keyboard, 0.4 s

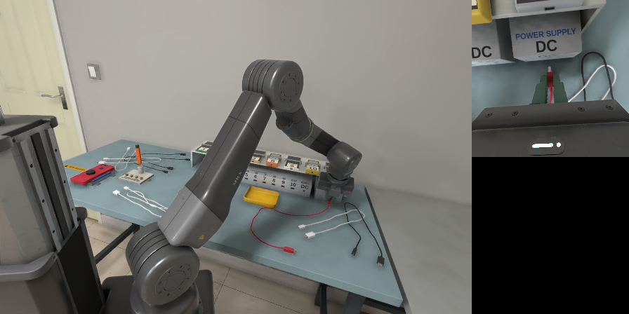R 381 468 722, 13 92 36, 94 0 -33, 10. Base. Camera 505, 2 40 92, 100 -5 0

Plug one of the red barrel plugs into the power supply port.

> r1 s1 x10
